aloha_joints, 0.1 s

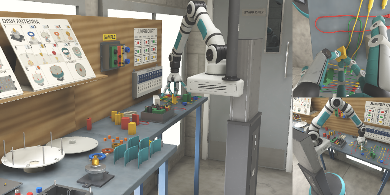R joints 39 38 106 0 35 0, 463 -324 88, 0 0 -100, 78 -63 0, 13, tips 0 -15 147, 105 -34 136, 8 12 147, -8 11 147, -104 -34 137. Torso joints 778. Base. Camera -515 1938 540, 46 -87 -19, -88 -47 0
[0.677, 0.668, 1.858, 0.000, 0.611, 0.004, 0.08, 0.000, -0.015, 0.147, 0.105, -0.034, 0.136, 0.008, 0.012, 0.147, -0.008, 0.011, 0.147, -0.104, -0.034, 0.137, 0.778, 0.000, 0.000, 0.000]

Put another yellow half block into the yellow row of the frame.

[0.673, 0.584, 1.869, 0.000, 0.685, 0.007, 0.00, 0.000, -0.009, 0.144, 0.102, -0.033, 0.139, 0.006, 0.008, 0.145, -0.006, 0.007, 0.144, -0.101, -0.033, 0.139, 0.778, 0.000, 0.000, 0.000]
